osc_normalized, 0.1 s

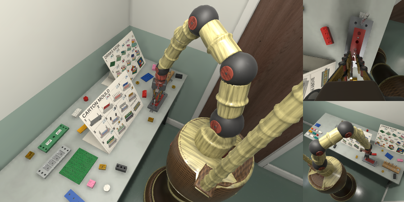R 466 -213 60, 0 0 -100, -91 -41 0, 16. Base. Camera 99 542 993, 31 -58 -75, -81 -58 11

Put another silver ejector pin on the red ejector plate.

[-0.001, -0.003, 0.032, 0.000, 0.000, 0.000, 0.76, 0.000, 0.000, 0.000]
